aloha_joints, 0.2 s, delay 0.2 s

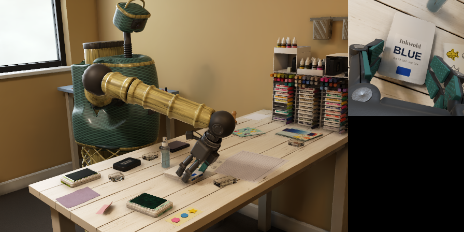R joints 115 43 46 71 -52 -105 -161, 767 -449 27, -56 2 -83, 4 100 -1, 83. Torso joints 412. Base. Camera 1506 -1471 542, -60 76 -24, 79 61 -3
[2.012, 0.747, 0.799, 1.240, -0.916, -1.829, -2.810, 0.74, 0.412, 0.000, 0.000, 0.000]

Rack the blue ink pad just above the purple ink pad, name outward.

[2.079, 0.738, 0.799, 1.290, -0.847, -1.816, -2.654, 0.64, 0.412, 0.000, 0.000, 0.000]
